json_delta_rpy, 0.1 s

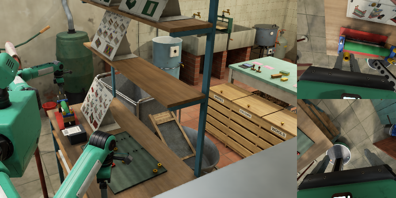R 505 -278 1186, 0 0 -100, 0 -100 0, 110. L 56 906 1057, 0 -1 -100, 38 -93 1, 21. Base. Camera 621 -1097 1957, 5 90 -44, 100 -5 0

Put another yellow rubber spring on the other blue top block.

{"left": {"position": {"x": -5.6, "y": 5.9, "z": -0.8}, "rotation": {"roll": 0.0, "pitch": -0.2, "yaw": -0.5}, "grip": 0.00}}
